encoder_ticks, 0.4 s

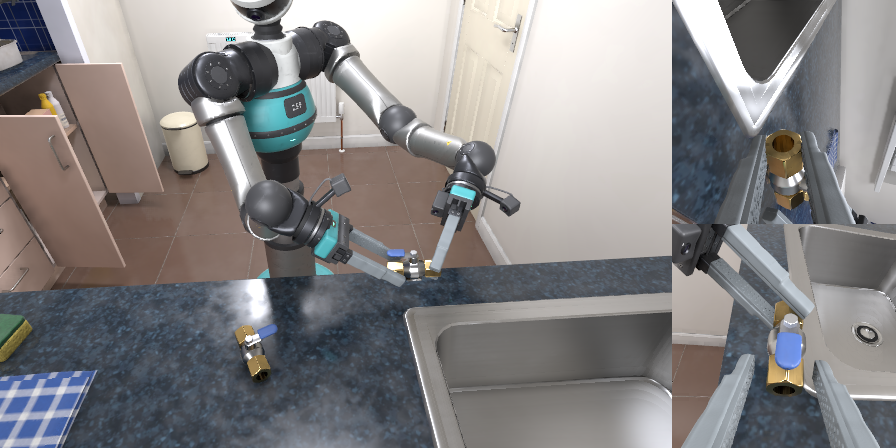R joints 29 5 25 106 43 -98 132, 521 -211 64, 69 51 -52, 63 -77 9, 48. L joints 59 -4 -32 49 -103 61 40, 573 -170 66, 21 -88 -42, 22 -37 90, 26. Torso joints 221. Camera 774 -629 523, -53 59 -61, 75 66 -2
2381,2108,2336,3259,2534,929,3549,48,2719,1998,1689,2607,874,2745,2506,26,221

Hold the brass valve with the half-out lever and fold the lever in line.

2380,2108,2335,3262,2532,930,3547,0,2718,1999,1690,2609,875,2746,2507,0,221
